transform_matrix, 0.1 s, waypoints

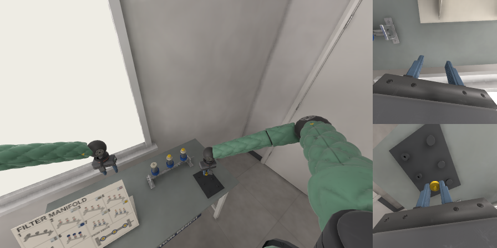R 620 -309 883, 0 0 -100, 1 100 0, 23. L 712 308 1013, 0 0 -100, 0 100 0, 54. Base. Camera 149 -25 1710, 78 -22 -59, -27 -96 0
right matrix: -1.000 0.010 -0.002 0.620 0.010 1.000 -0.001 -0.309 0.002 -0.001 -1.000 0.883; gripper: 0.023
left matrix: -1.000 -0.001 0.002 0.712 -0.001 1.000 0.001 0.308 -0.002 0.001 -1.000 1.013; gripper: 0.054
base: 0.000 0.000 0.000

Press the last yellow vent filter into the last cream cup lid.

right matrix: -1.000 0.001 -0.002 0.639 0.001 1.000 -0.001 -0.239 0.002 -0.001 -1.000 0.915; gripper: 0.000
left matrix: -1.000 0.007 0.000 0.713 0.007 1.000 0.004 0.308 0.000 0.004 -1.000 1.012; gripper: 0.053
base: 0.000 0.000 -0.001
